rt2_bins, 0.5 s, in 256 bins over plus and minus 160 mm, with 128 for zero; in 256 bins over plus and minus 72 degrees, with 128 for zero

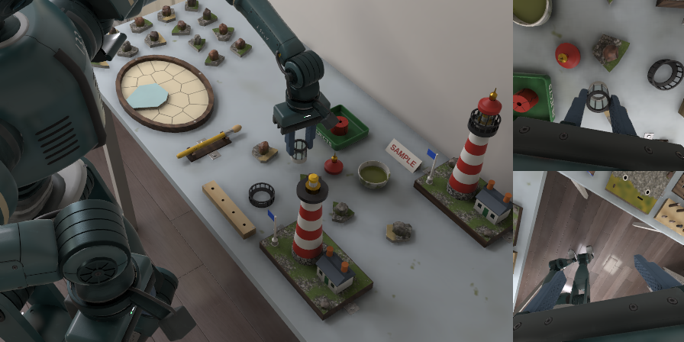R 347 -332 1176, 0 0 -100, 0 -100 0, 110. L 410 352 863, 0 0 -100, -77 -64 0, 35. Base. Camera 583 -626 1850, -18 66 -73, 97 26 -1

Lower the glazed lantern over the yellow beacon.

0 128 128 128 128 128 128 0 142 83 201 128 128 128 183 128 128 128
